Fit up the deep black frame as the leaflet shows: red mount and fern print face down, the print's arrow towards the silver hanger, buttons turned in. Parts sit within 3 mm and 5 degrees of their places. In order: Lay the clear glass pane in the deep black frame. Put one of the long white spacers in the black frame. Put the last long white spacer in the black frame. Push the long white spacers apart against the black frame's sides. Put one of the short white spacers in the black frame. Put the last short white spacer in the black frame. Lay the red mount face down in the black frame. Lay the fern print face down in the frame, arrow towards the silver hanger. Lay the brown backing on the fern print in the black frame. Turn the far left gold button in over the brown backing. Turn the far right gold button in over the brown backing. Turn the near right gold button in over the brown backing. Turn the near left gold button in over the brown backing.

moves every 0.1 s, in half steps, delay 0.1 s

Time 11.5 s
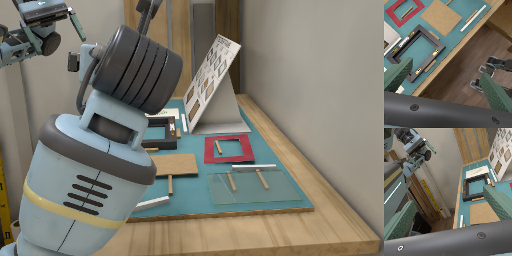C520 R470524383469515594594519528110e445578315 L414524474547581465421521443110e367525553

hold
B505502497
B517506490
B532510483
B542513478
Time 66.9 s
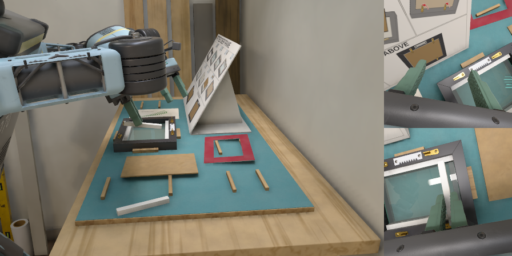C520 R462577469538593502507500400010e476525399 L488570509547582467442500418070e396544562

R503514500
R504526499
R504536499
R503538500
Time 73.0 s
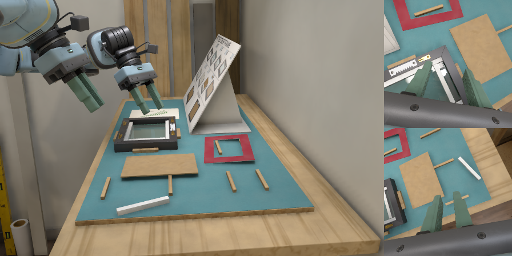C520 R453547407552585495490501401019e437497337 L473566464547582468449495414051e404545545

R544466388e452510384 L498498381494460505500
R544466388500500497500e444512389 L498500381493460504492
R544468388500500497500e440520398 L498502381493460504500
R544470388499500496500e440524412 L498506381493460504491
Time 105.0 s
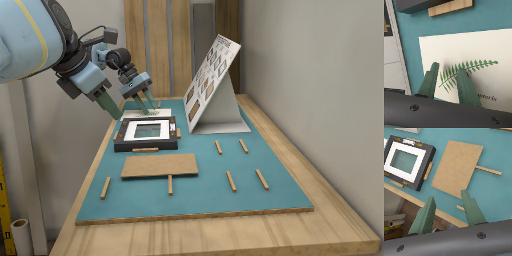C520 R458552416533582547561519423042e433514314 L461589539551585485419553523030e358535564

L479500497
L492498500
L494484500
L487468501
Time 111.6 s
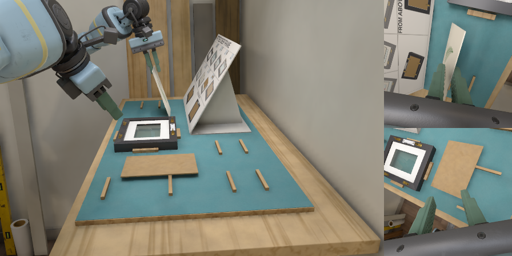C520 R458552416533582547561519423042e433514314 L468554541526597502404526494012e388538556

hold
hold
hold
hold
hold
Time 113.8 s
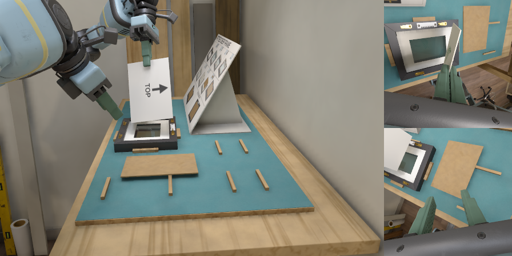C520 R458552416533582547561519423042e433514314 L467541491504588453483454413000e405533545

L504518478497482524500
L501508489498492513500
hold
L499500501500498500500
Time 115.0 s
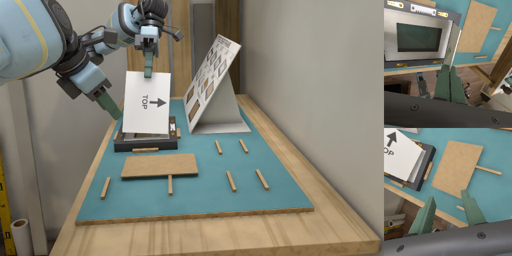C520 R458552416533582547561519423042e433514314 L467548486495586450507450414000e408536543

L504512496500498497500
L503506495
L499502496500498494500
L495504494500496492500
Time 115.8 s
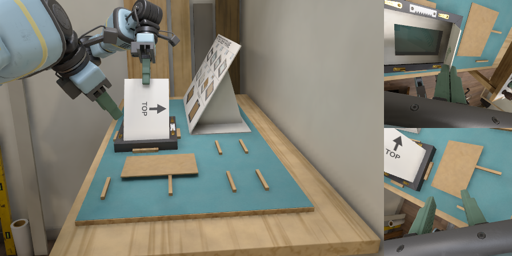C520 R458552416533582547561519423042e433514314 L466552484501587450507450414000e404539545

L497502494499498496509
hold
hold
L500502503500500500511
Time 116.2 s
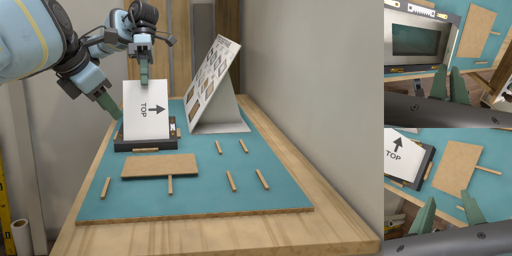C520 R458552416533582547561519423042e433514314 L465553483504586450506450414008e403539546

L496510520
L494520538500500500509
L493530549
L494538551
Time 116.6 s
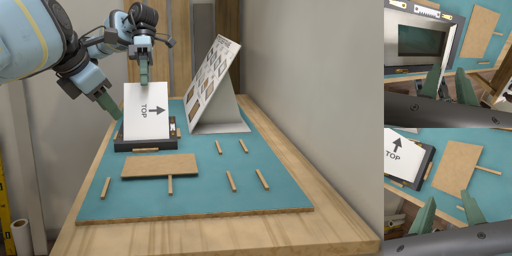C520 R458552416533582547561519423042e433514314 L465555487504586450506450414026e401540548

L495546545
L495552539503500500500e469508517
L497556535506500500500e477506513
L497556530508500500500
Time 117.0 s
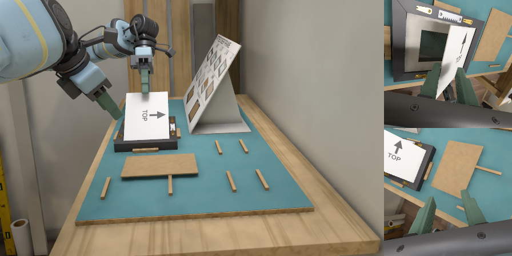C520 R458552416533582547561519423042e433514314 L464564497504587450506450414026e394542552

L499554523510500502500
L499548517511500501500
L499540511511500501500
L497536508508500500500
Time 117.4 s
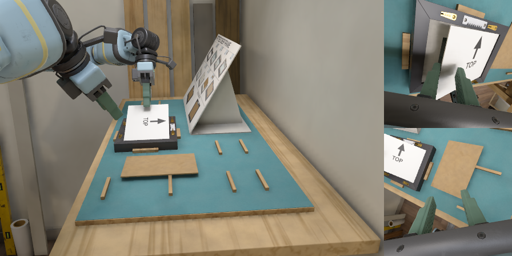C520 R458552416533582547561519423042e433514314 L463576502503590456507456410026e391544553

L498530507507500502500
L498524507507500502500
L501516507
L500508508
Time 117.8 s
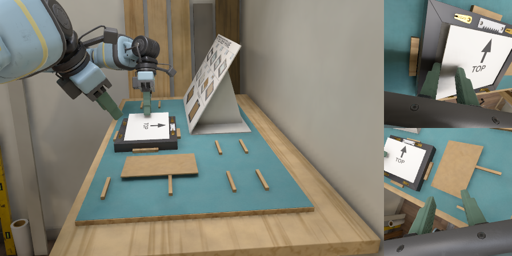C520 R458552416533582547561519423042e433514314 L463582504502592462507461408026e391546553

L498500510501500499500
L498490510
L499472511
L499456514
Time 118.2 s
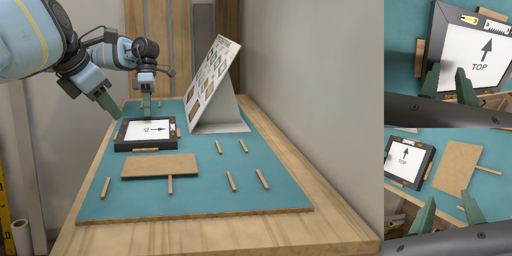C520 R458552416533582547561519423042e433514314 L463583506503593463507463408026e390546554

L501452513
L501458510
L500476506
hold
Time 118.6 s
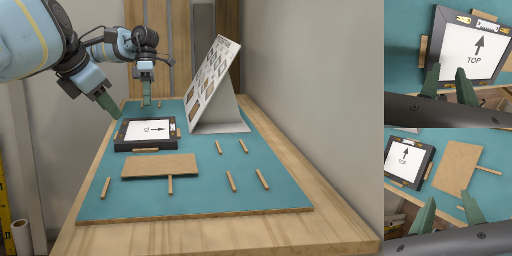C520 R458552416533582547561519423042e433514314 L463573508503593463507463407026e391543554

L500500500
hold
R500498497500502500500 L500498497499502499500
R505482479499504499500 L504492480499512490500
R514466455497508497500 L508484461501524480505
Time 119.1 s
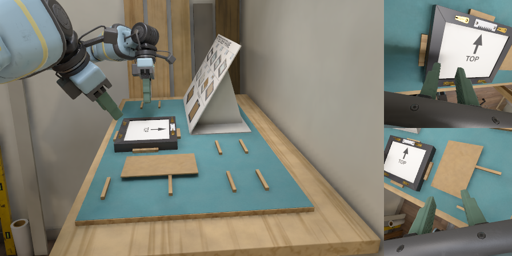C520 R458552416533582547561519423042e433514314 L463572508503593462506462408026e391542554

R522456426496512496500 L513480434505534469500
R529454407496516496500 L516480416508542461500
R533456396496518496500e446492433 L517484405511546458500
R534460391496518496500e441492437 L517488402515546457500
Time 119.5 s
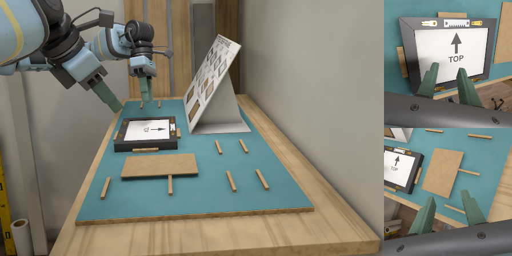C520 R462544401539582541555515418042e426512304 L465569496514592463477467408031e394543552

R536464390495518494500 L518494400519546459500
R536466390493518495500 L519498402525546462500e553504463
R537464394493518495500 L519496402529544463500e559494452
R534470403495518497500 L518502403533542465500
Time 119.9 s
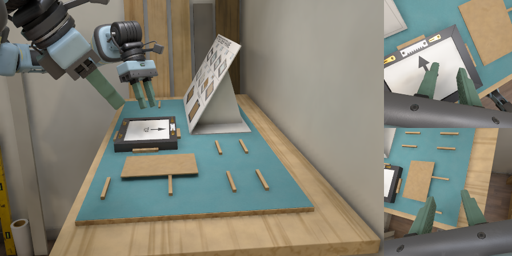C520 R469535378547582533544510411042e414512292 L469567474530590469440493420031e403544545

R525476423495514497500 L519506405537542469500
R517484447496510498500 L521510409541542474500
R510490472496506498500 L522512411545542476500
L522518416546540480500
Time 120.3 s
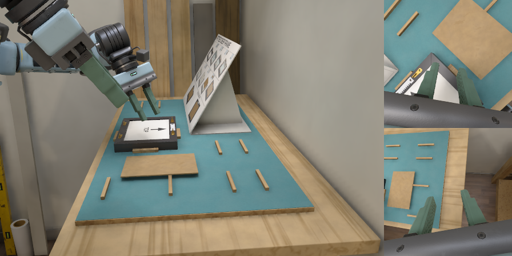C520 R475530361552582525535507406042e407513287 L473568454544588482421528446031e417543531

L521522425546536486500
L520526436543530491500
L518526454533524495500
L514522474521516497500
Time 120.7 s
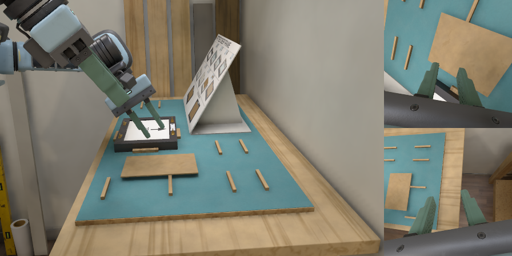C520 R475530360552582523534505406042e407512287 L477573437551586499415550482031e429539512

L506512489511508498500
hold
L500500500
hold
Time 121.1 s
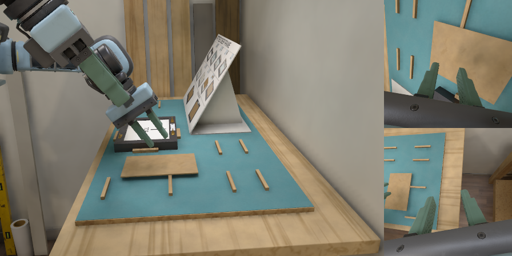C520 R475530360552582523534505406042e407512287 L479576434553585504416553494031e431538506

L503504500
L511522501
L518540502
L520544501
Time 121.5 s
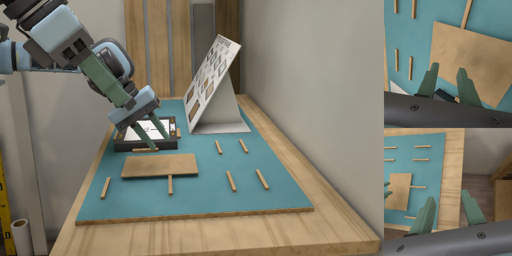C520 R475530360552582523534505406042e407512287 L480579434553585504415553494031e431539506

L517538501
L511534501
L507526502
L503514500
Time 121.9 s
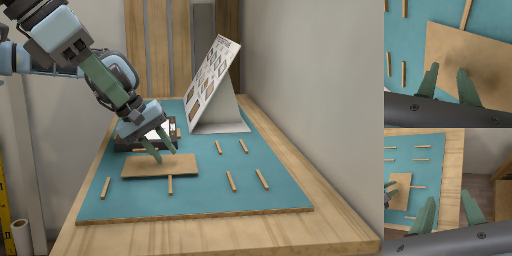C520 R475530360552582523534505406042e407512287 L484587434553585504415553494031e431543505

L503506497
L511504485
L520502471
L526500463
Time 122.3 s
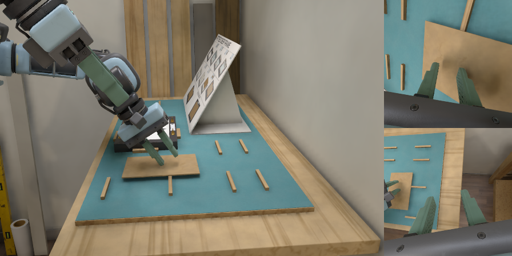C520 R475530360552582523534505406042e407512287 L485587432553585504416553494030e431544504

L526500460
L525500462
L525500462
L525502465
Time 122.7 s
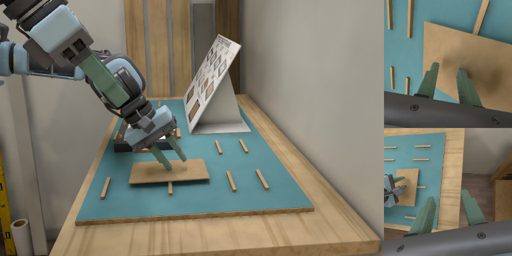C520 R475530360552582523534505406042e407512287 L490587424553585504415553494030e433543495

L521504470
L512504481
L505500490
L497486497
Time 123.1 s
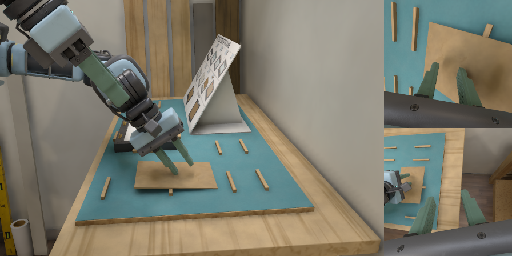C520 R475530360552582523534505406042e407512287 L494587419553585504415553494030e434543488

L487470498499500499500
L465468497499500493500
L442480495501500489500
L425488495501498483500
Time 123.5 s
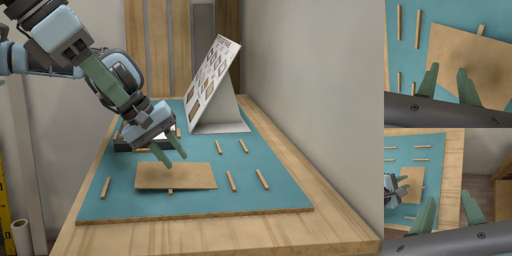C520 R475530360552582523534505406042e407512287 L489582418556583503417556494031e434541490

L417490491501498480500
L418492493502500482500e501492504
L427492493502500485500e506466497
L445492496502500487500e506456489
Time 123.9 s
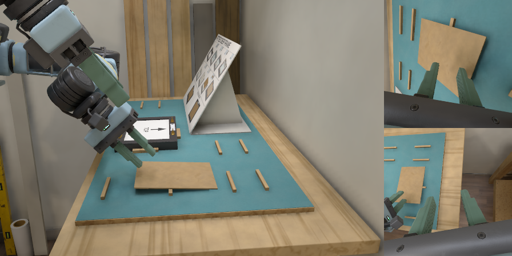C520 R475530360552582523534505406042e407513287 L471580417566575504426566494031e434541492

L460494498500500492500e504462486
L480498499502500496500e502478493
R500502500 Le502492496
hold
